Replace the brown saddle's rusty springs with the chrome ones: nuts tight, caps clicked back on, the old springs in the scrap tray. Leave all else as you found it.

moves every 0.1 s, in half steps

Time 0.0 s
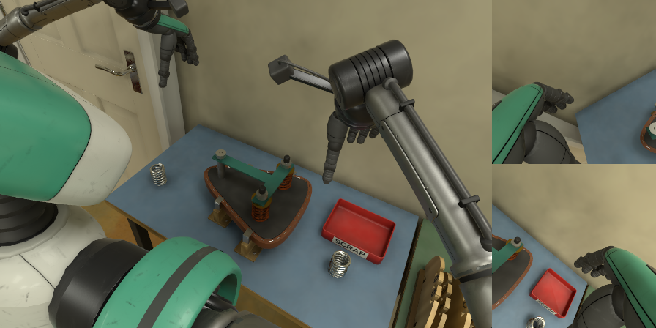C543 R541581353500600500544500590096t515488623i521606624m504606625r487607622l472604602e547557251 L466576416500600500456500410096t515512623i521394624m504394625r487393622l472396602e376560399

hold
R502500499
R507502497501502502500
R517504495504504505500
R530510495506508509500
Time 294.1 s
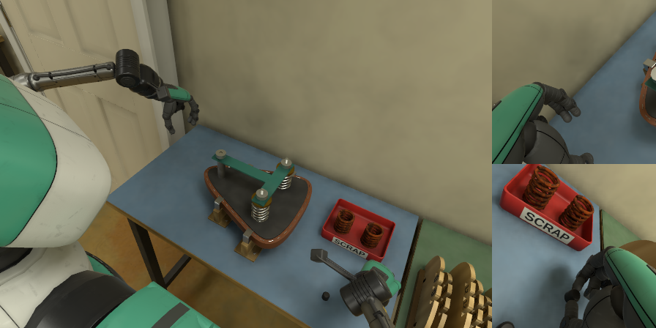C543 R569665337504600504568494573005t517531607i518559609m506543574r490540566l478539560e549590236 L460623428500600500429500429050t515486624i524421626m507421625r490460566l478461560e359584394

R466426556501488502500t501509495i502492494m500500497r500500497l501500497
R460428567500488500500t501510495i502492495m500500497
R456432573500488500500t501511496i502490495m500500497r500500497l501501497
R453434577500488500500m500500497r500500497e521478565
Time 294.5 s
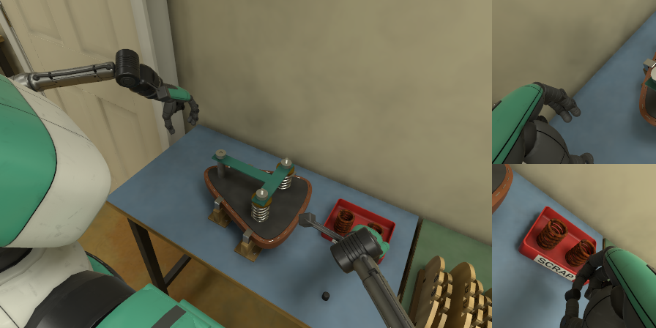C543 R561651350503600504561495579003t518533606i519559607m506543571r490540563l479539557e553586245 L460623428500600500429500429050t515486624i524421626m507421625r490460566l478461560e359584394

R452436579501488502500m500500497l500500498
R452442579501488502500t501510495m500500497r500500497l500500498
R452442579502488499500
R450444580502488499500m500500497r500500497l500501498
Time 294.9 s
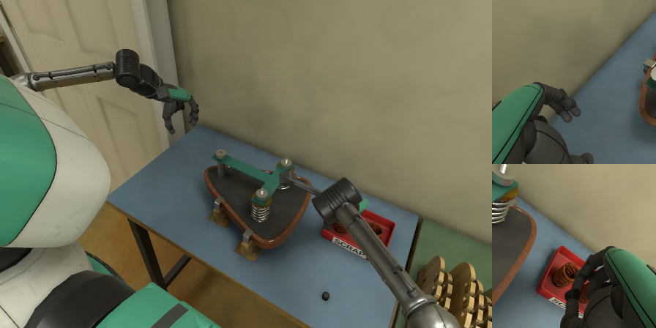C543 R551638366503600504554495584003t518533606i519559608m506544567r491540559l479540554e557580260 L460623428500600500429500429050t515486624i524421626m507421625r490460566l478461560e359584394

R448446581501488502500
R450448582501488502500i502489494m500500497r499501498l500501498e496464583
R449452582502488499500
R449454582502488499500
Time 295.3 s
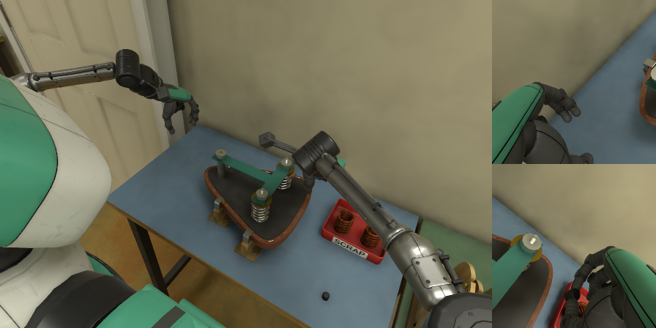C543 R541627383503600505547494588003t518533606i520559608m506544564r490541557l478541552e556574278 L460623428500600500429500429050t515486624i524421626m507421625r490460566l478461560e359584394

R450462580501488502500m500501499r500501499l500501499
R455472571501490502500
R465490554502492499500e481486555
R479502534502494499500i500489494r500502499e487492533
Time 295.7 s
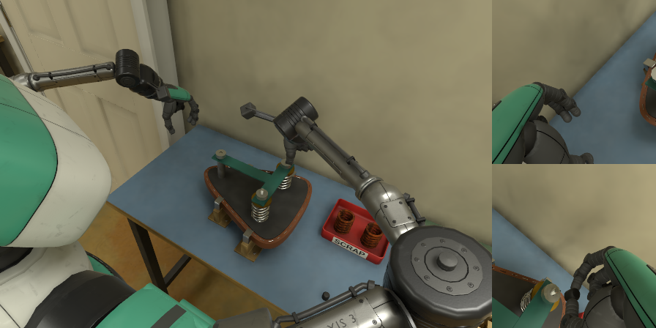C543 R532622398502600505540495592003t518533606i520559608m506545563r490542556l478542551e552570293 L460623428500600500429500429050t515486624i524421626m507421625r490460566l478461560e359584394

R491504514
R497504503
hold
hold
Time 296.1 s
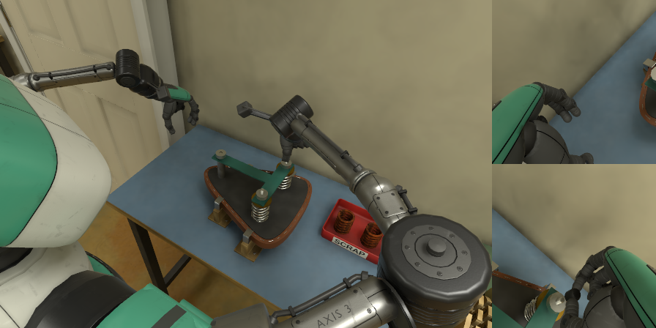C543 R530622400502600505539494592003t518533606i518559608m506545563r490543556l478542551e551570295 L460623428500600500429500429050t515486624i524421626m507421625r490460566l478461560e359584394

hold
R499504498
R497508497
R495510498
R497510499
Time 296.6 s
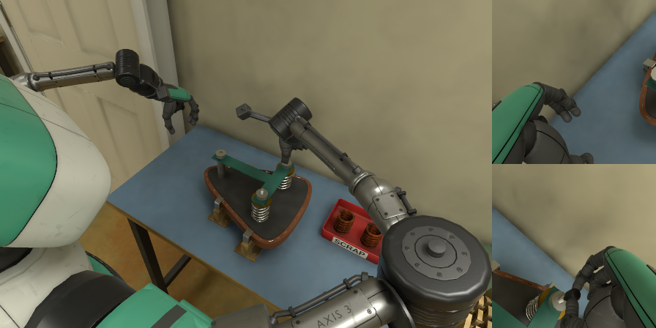C543 R530624400502600505539494592003t518533606i518559608m506545563r490543556l478542551e551571295 L460623428500600500429500429050t515486624i524421626m507421625r490460566l478461560e359584394

R498510501
R500508500
R500506500
R500504500
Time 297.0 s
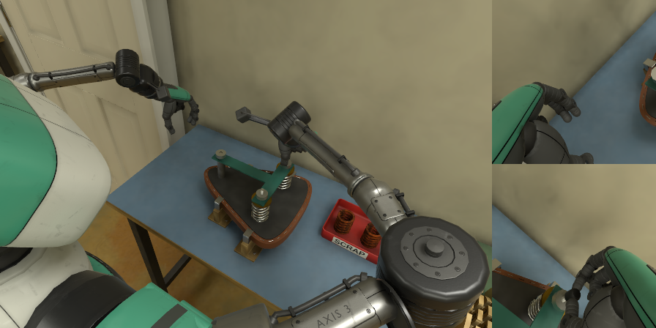C543 R530626400502600505539494592003t518533606i518559608m506545563r490543556l478542551e551571295 L460623428500600500429500429050t515486624i524421626m507421625r490460566l478461560e359584394

R500504500
R500504500
R500504500
R500506500
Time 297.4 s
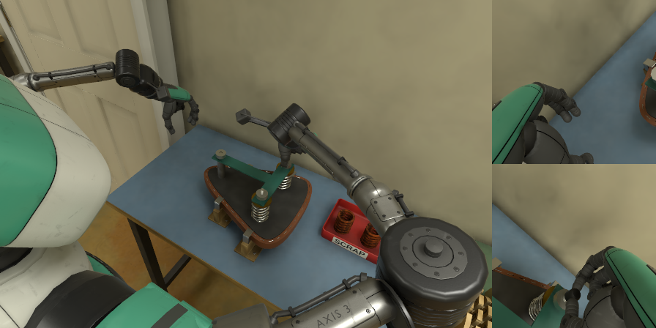C543 R530627400502600505539494592003t518533606i518559608m506545563r490543556l478542551e551572296 L460623428500600500429500429050t515486624i524421626m507421625r490460566l478461560e359584394

R499506498
hold
hold
R500500500t501508497i502490495
